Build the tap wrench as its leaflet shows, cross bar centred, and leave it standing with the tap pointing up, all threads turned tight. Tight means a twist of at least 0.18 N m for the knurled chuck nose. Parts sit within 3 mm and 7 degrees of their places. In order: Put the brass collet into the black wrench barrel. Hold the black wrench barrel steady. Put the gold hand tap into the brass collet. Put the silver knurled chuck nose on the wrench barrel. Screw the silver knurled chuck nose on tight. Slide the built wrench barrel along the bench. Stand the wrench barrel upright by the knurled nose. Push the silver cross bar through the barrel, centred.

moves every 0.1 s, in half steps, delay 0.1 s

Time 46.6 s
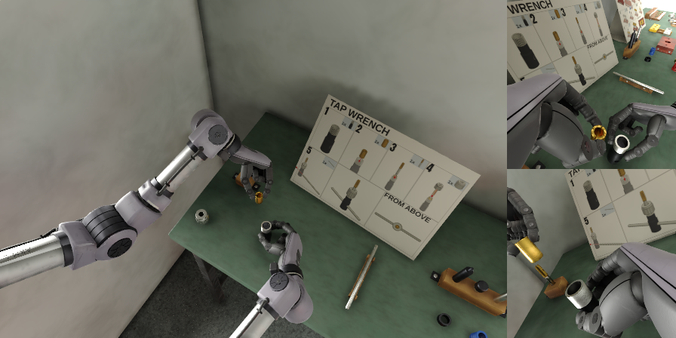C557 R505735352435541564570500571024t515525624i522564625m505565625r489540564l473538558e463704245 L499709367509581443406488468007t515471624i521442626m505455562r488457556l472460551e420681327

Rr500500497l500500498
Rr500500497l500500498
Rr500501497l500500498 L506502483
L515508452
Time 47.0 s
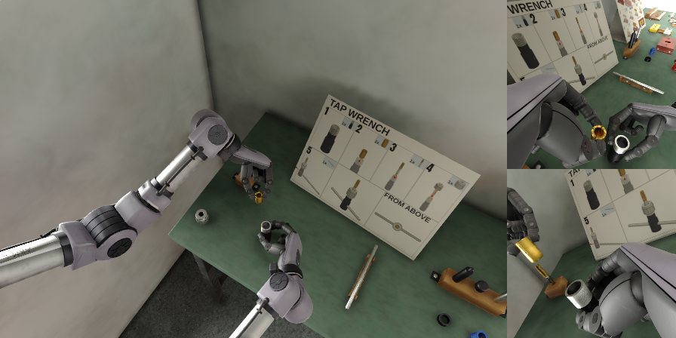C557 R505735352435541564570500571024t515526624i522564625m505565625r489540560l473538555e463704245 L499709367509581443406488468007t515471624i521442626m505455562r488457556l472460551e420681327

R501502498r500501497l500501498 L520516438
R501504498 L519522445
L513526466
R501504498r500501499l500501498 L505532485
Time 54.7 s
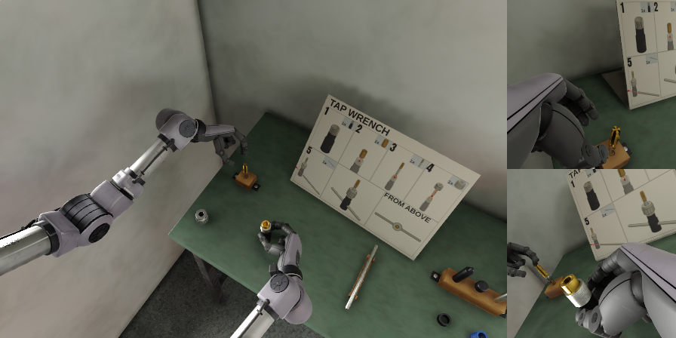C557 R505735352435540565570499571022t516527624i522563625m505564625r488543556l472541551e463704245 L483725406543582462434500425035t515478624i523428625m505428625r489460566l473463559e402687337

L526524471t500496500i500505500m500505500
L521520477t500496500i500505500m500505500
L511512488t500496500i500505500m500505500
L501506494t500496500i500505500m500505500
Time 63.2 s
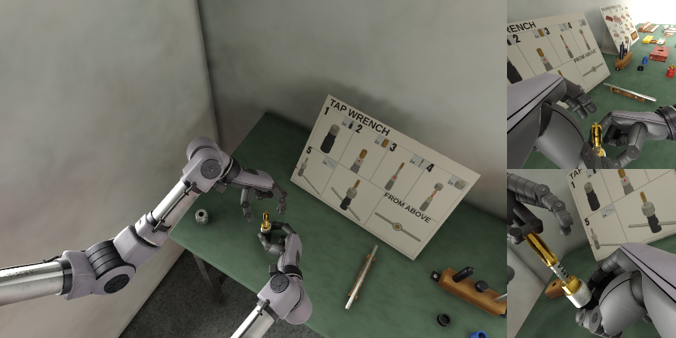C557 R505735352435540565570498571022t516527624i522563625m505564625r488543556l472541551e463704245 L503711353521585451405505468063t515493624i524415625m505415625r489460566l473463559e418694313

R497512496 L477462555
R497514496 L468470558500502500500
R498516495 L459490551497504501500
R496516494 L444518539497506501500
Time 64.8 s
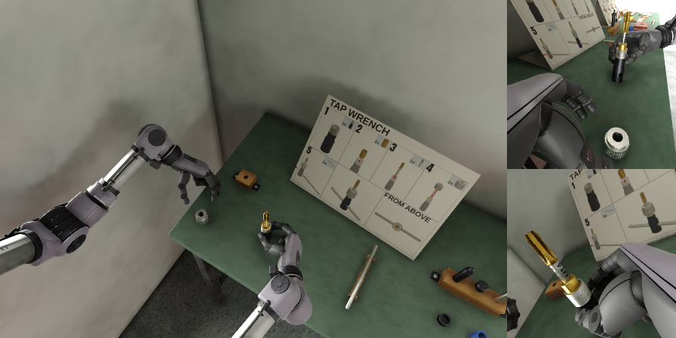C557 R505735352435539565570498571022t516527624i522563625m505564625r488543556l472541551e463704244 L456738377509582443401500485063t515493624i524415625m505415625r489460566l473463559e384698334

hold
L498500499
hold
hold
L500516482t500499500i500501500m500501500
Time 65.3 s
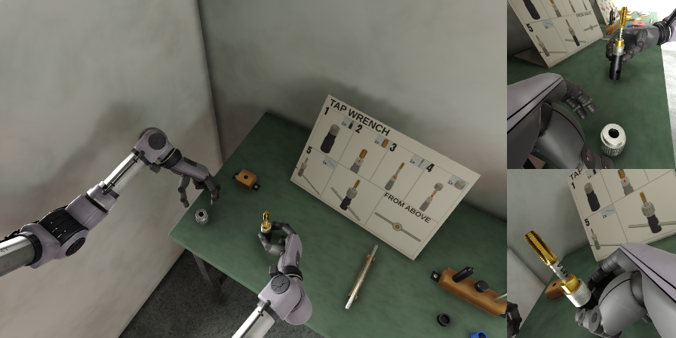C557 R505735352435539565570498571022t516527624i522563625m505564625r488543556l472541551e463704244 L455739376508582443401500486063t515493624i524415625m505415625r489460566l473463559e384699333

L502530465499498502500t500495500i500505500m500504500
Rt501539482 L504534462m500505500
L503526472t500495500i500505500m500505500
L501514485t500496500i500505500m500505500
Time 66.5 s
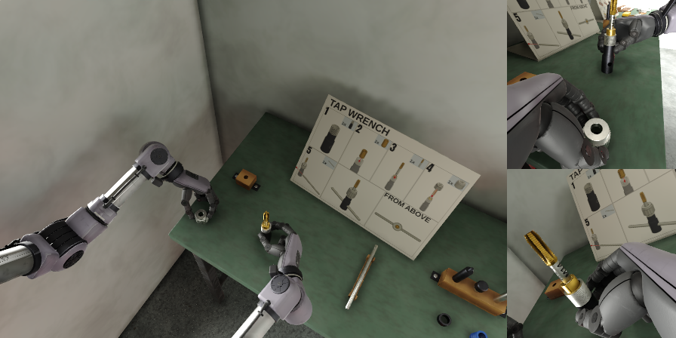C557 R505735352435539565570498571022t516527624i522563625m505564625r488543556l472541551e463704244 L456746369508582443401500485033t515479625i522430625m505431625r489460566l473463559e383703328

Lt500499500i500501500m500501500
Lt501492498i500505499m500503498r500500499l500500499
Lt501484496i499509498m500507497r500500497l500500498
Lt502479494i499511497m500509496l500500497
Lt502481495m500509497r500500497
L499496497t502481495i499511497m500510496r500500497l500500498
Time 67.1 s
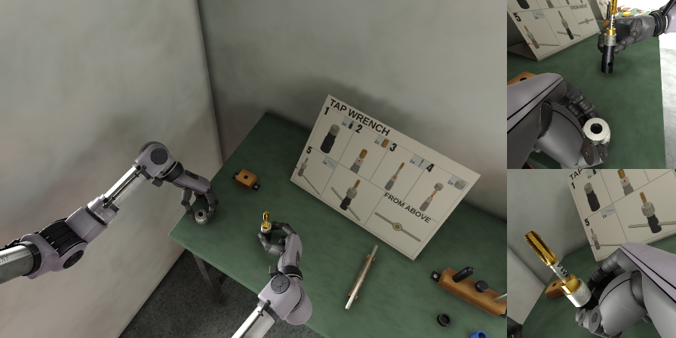C557 R505735352435539565570498571022t516527624i522563625m505564625r488543556l472540551e463704244 L456746369508582443401500485030t514477624i522431625m505432625r489460563l473463557e382703328

L499472497m500510497l500500498
L499444497r500500497l500500498
L503420499
L508408497500496500500r500499497l500499498
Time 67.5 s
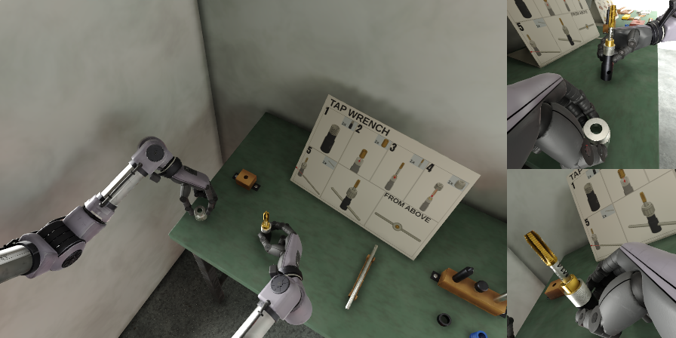C557 R505735352435539565570498571022t516527624i522563625m505564625r488543556l472541551e463704244 L456738369508582443401499485030t514477624i522432625m505433625r489460559l473463554e381703328

L525412495498488499500
L543422490498480499500
L562436484498474499500r500499499l500499498
L574444481500468500500
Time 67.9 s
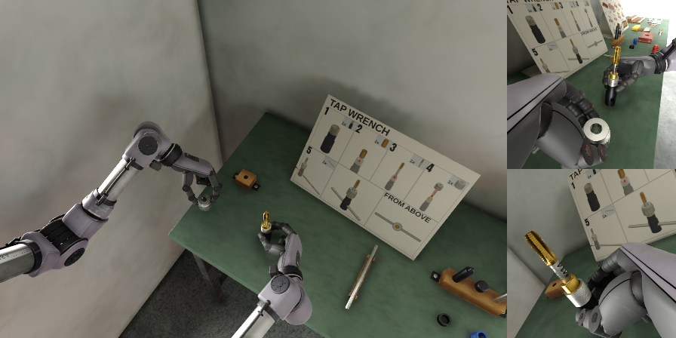C557 R505735352435539565570498571022t516527624i522563625m505564625r488543556l472541551e463704244 L464719368515582445403500474030t514477624i522432625m505433625r488459557l473462553e383703329

L584446480500464500500
L583446482500464500500t503481495r500499499l500499499
L581446481499464502500
L581448481499466502500
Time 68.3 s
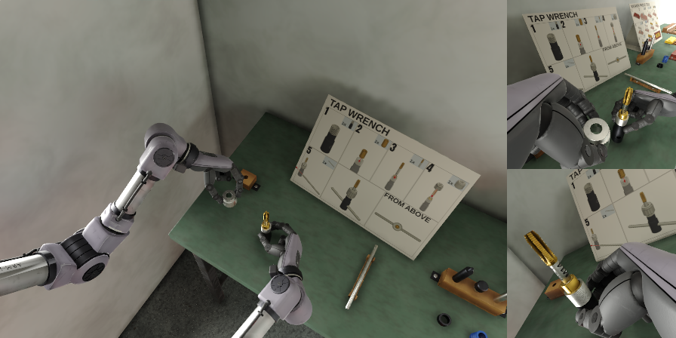C557 R505735352435539565570498571022t516527624i522563625m505564625r488543556l472541551e463704244 L479709365527582449412500453030t514477624i522432625m505433625r488458556l472461551e398703321

L574458477500470500500
L560470474500478500500
L534484481500488500500
Rt500539483
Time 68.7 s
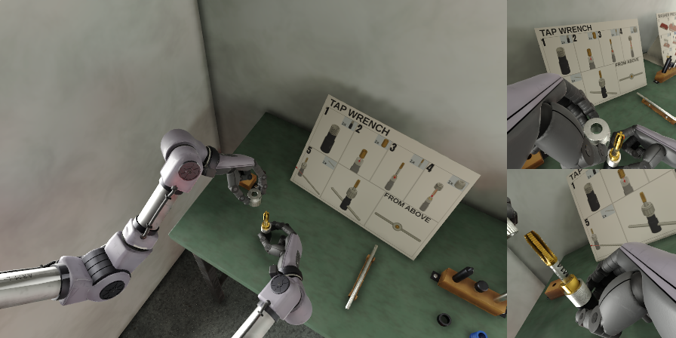C557 R505735352435539565570498571022t516527624i522563625m505564625r488543556l472540551e463704244 L497699360537582456425499434030t515477624i522432625m505433625r488457556l472460550e414698310

hold
hold
L509500487502500501500
L517502475
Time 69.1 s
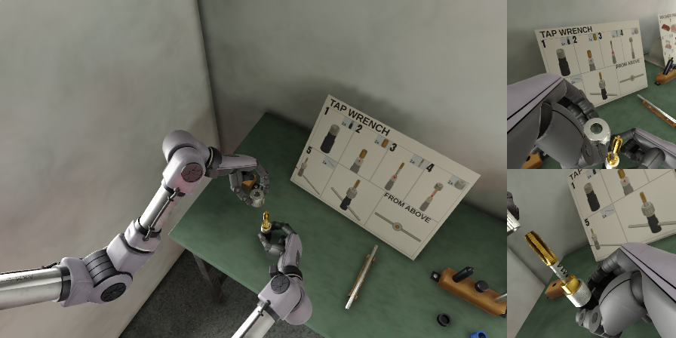C557 R505735352435539565570498571022t516527624i522563625m505564625r488543556l472541551e463704244 L497699360537582456425499434030t515477624i522432625m505433625r488457556l472460550e416698309

R497518492 L522502471
L520506474501500503500
L515510479
L511518483
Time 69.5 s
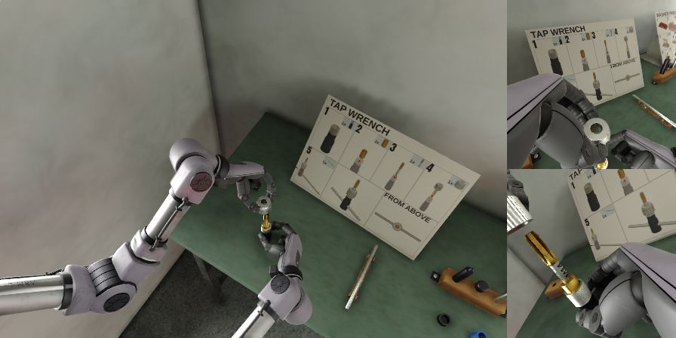C557 R505735352435539565570498571022t516527624i522563625m505564625r488543556l472541551e463704244 L502700355537583457425499434030t515477624i522432625m505433625r488457556l472460550e420697304

L505526491
L500530496
L498528499
L499524497
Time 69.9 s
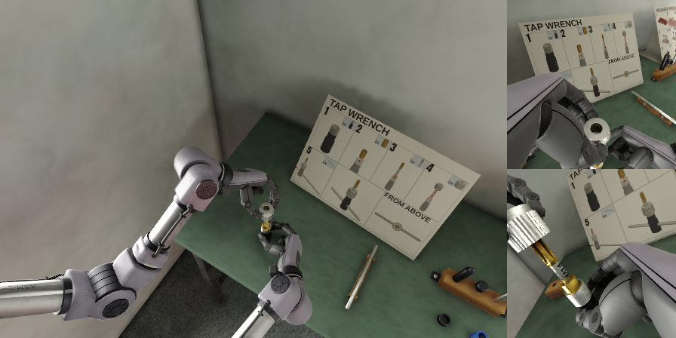C557 R505735352435539565570498571022t516527624i522563625m505564625r488543556l472541551e463704244 L503705353536583457425499434030t515477624i522432625m505433625r488457556l472460550e420698301

L499520497
L499518497
hold
L496504498
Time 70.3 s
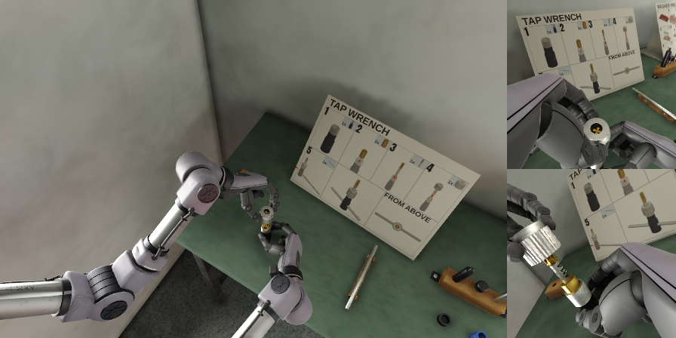C557 R505735352435539565570498571022t516527624i522563625m505564625r488543556l472541551e463704244 L503709353536583457425499434030t515477624i522432625m505433625r488457556l472460550e418699300

hold
hold
hold
L499520497
L501538498497500501500
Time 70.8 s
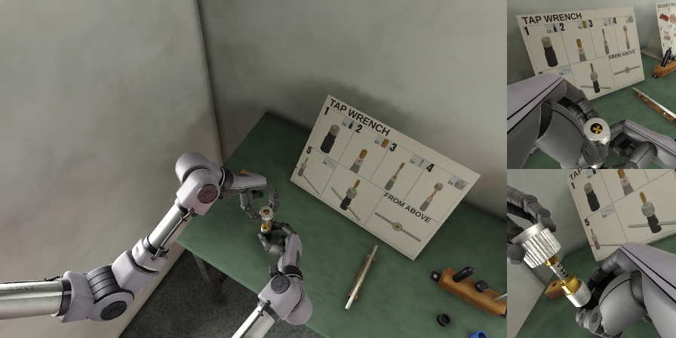C557 R505735352435539565570498571022t516527624i522563625m505564625r488543556l472541551e463704244 L503709353536583457425499434030t515477624i522432625m505433625r488457556l472460550e418699300

L499546497
L499544497
L498540495
L499530497
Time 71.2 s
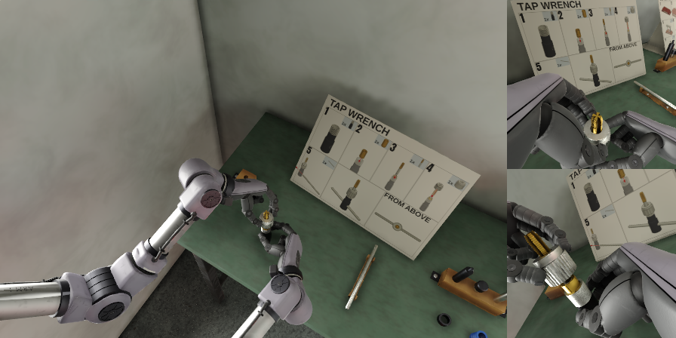C557 R505735352435539565570498571022t516527624i522563625m505564625r488543556l472541551e463704244 L503718353536582456425498434030t515477624i522432625m505433625r488457556l472460550e416701299

L498520499501506498500t501481495
L500512500501514498500
L500506500500522500500
L502502501499530502500
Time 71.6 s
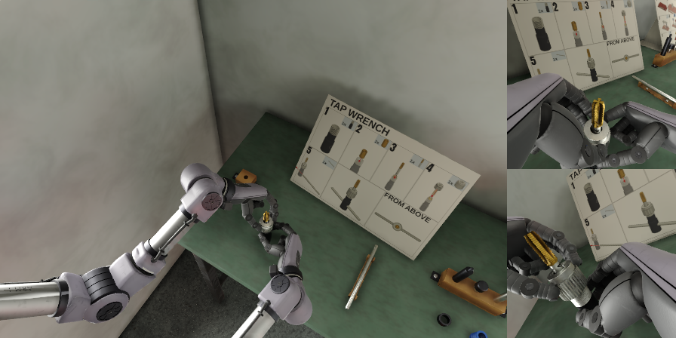C557 R505735352435539565570498571022t516527624i522563625m505564625r488543556l472541551e463704244 L503723353535582455422499437030t514477624i522432625m505433625r488457556l472460550e415701301

L502502501499534502500
L502502501500534500500
L501502498500534500500
L503502499500534500500
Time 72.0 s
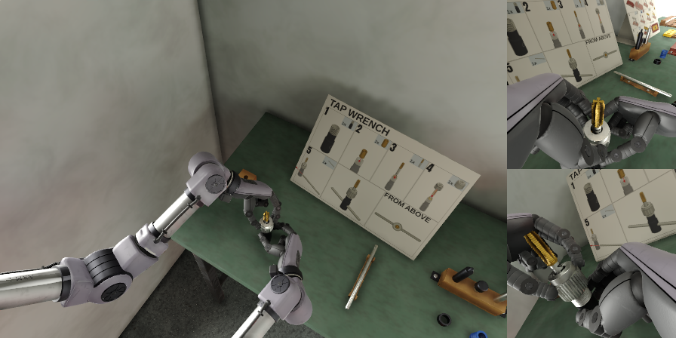C557 R505735352435539565570498571022t516527624i522563625m505564625r488543556l472541551e463704244 L504723353523582448410498457029t514477624i522432625m505433625r488457556l472460550e416697310

L503502499500534500500
L501502498500534500500
L503502499500534500500
L501502498499532502500
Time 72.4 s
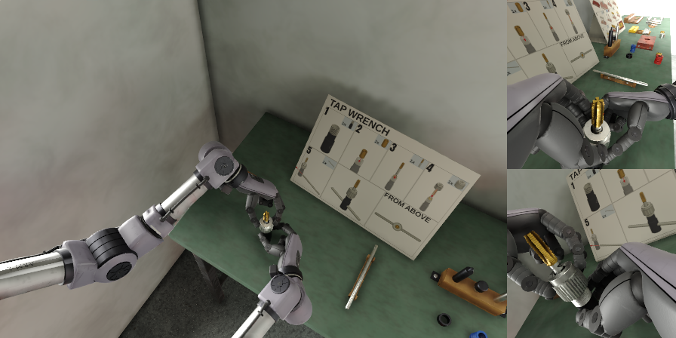C557 R505735352435539565570498571022t516527624i522563625m505564625r488543556l472541551e463704244 L504723353509583444402499482029t514477624i522432625m505433625r488457556l472460550e420688319

L498500499499520502500
hold
hold
L498502499
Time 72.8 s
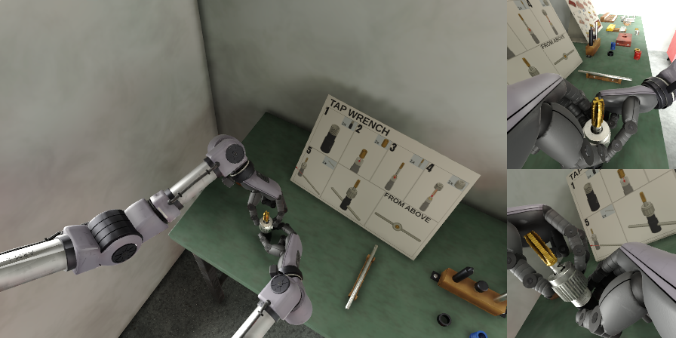C557 R505735352435539565570498571022t516527624i522563625m505564625r488543556l472540551e463704244 L504723353500582443400498497029t514477624i522432625m505433625r488457556l472460550e423680324

L498502499500500500500
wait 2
L498502499t502485497i499508499m500507498
Lt501495499i500503499m500503499
Lt500501500i500499500m500499500
hold
Lt499500500i500499500m500499500
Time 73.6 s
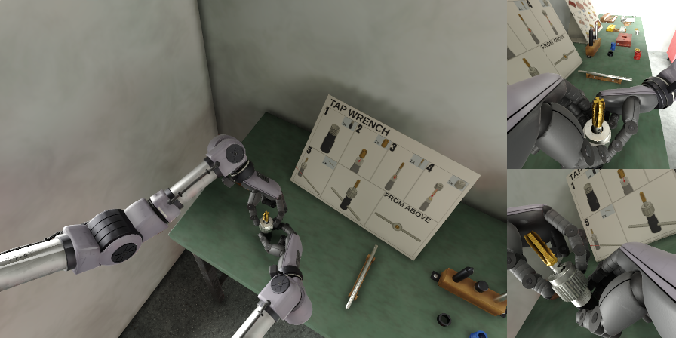C557 R505735352435539565570498571022t516527624i522563625m505564625r488543556l472541551e463704244 L504723353500582443400498497033t515479624i523430625m505432625r488457556l472460550e423679324

L498502499500498500500t500501500i500499500m500499500
L496502503500488500500t500503500i500497500m500497500
L493500505498478499500t500506500i501494500m500492500r500501503l500501503
L487502507498474499500t500509500i501491500m500489500r500501505l500501504
L487502507498474499500t500510500i501489500m500488500r500501505l500501505
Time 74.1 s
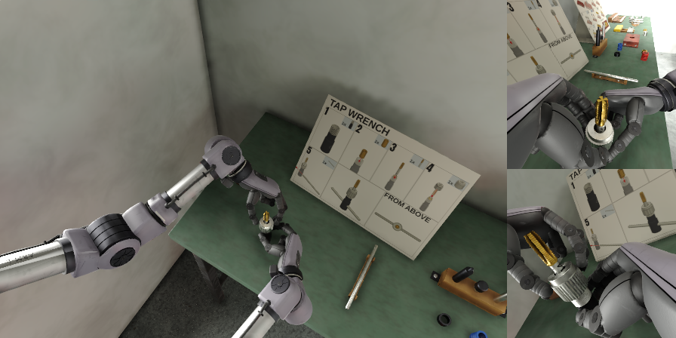C557 R505735352435539565570498571022t516527624i522563625m505564625r488543556l472541551e463704244 L504723354505582443401499489039t514482624i523427625m505428625r488457556l472460551e421684322

L489500508499474497500t501506500r500501506l500501505
L488500510501476498500r500501505l500501504
L482504522500484500500r500501504l500501503
L475508532
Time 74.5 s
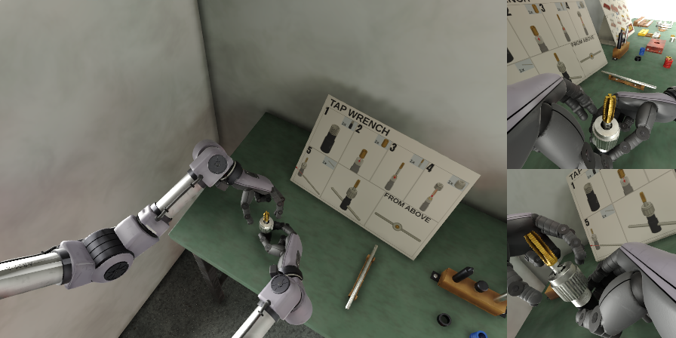C557 R505735352435539565570498571022t516527624i522563625m505564625r488543556l472540551e463704244 L502723357517582445405500470059t515490624i524416625m505416625r489459564l473462557e416692318

L467510521l500500501
L466512496l500500501
L484510474
L505504460
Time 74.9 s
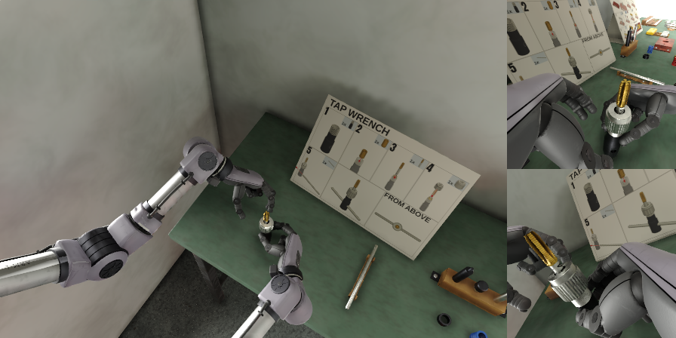C557 R505735351435539565570498571022t516527624i522563625m505564625r488543556l472540551e463704244 L496724361518582446405500468060t515491624i524416625m505416625r489460566l473462559e411695319

L514502451
L513502448
Rt504540482 L510502445
L510500449i499507500
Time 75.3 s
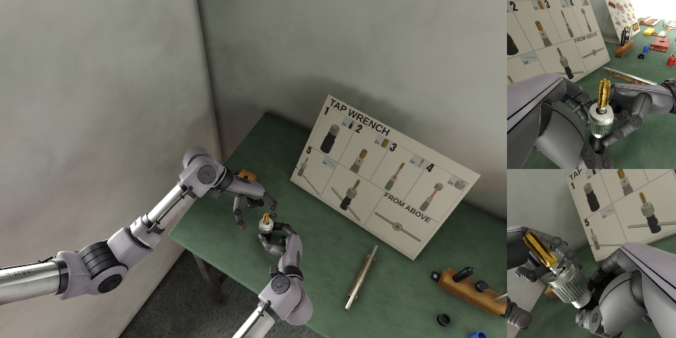C557 R505735351435539565570498571022t515526624i522562625m505564625r488543556l472541551e463704244 L497724354519582446406500467062t515491624i524411625m505416625r489460566l473462560e412699312

L522492484i499506500
L529484531i500502500m500508499
L505492570i500499500
L470510581m500501500
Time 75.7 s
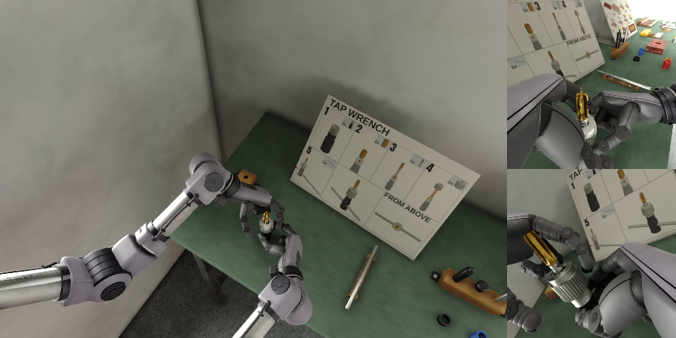C557 R505735351435539565570498571022t516526624i522563625m505564625r488543556l472541551e463704244 L503722350518582445405500468059t515491624i524417625m505416625r489460566l473462560e416696311

L453520553
L460514509m500499500
L482510473m500499500
L503504459
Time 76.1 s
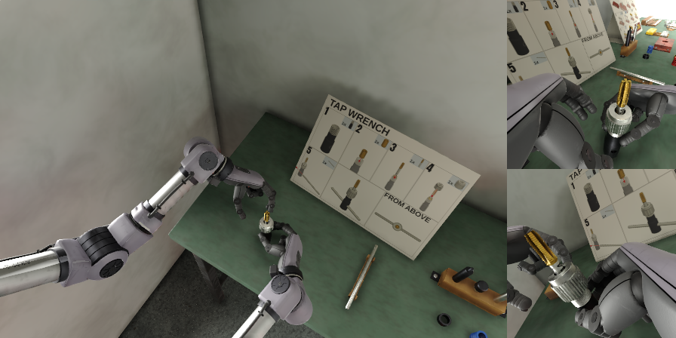C557 R505735351435539565570498571022t517526624i522563625m505564625r488543556l472541551e463704244 L496724361518582445405500468059t515491624i524416625m505416625r489460566l473462560e411695320

L514502451
L512502450
L510502445
L510500449i499507501
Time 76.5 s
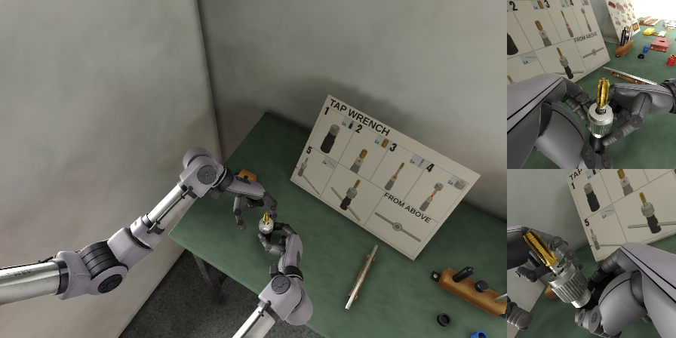C557 R505735351435539565570498571022t516526624i522562625m505563625r488543556l472541551e463704244 L498724353519582446406500467063t515491624i524410625m505415625r489460566l473462560e412699312

L522490484i499507500m500506500
L529482531i500502500m500508500
L504492572i500499500m500505500
L470512581m500501500
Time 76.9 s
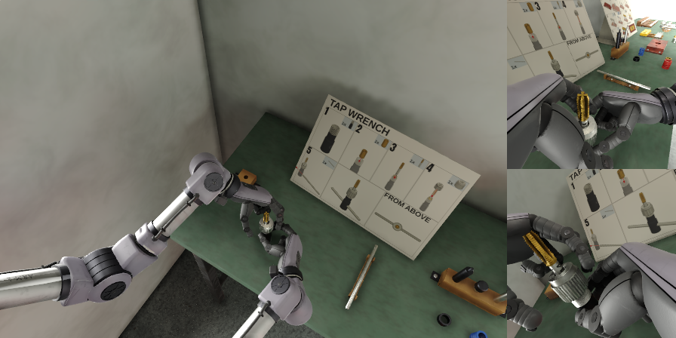C557 R505736351435539565570497571022t517526624i522563625m505563625r488543556l472541551e463704244 L503722350518582445405500468059t515491624i524418625m505416625r489460566l473462560e416696311

L452520552m500499500
L460514509
L482512473
L502504461
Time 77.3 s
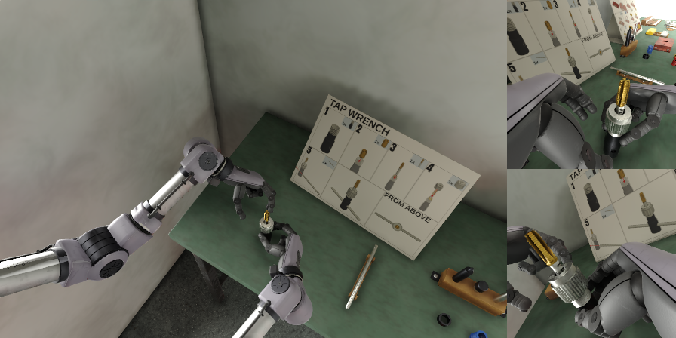C557 R505736351435539565570498571022t517526624i522563625m505564625r488543556l472541551e463704244 L496725361518582445405500468059t515491624i524416625m505416625r489460566l473462560e411695320

L513500453
L512502450
L511502443
L510500449i499507500
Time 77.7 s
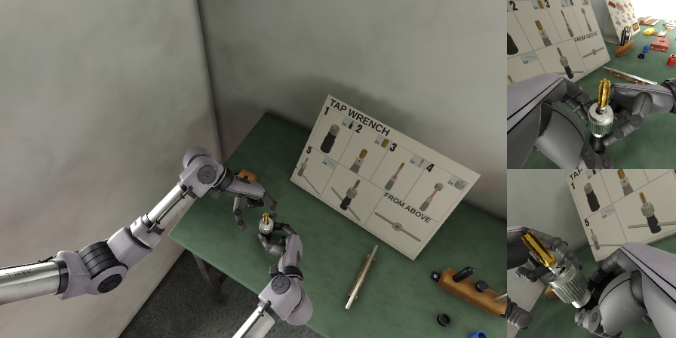C557 R505735351435539565570498571022t517526624i522562625m505563625r488543556l472541551e463704244 L498725353519582446406500467063t515491624i524410625m505415625r489460566l473462560e412699312

L521490486i499507500m500506500
L529482531i500502500m500508499
L505492570i500499500
L472510582m500501500
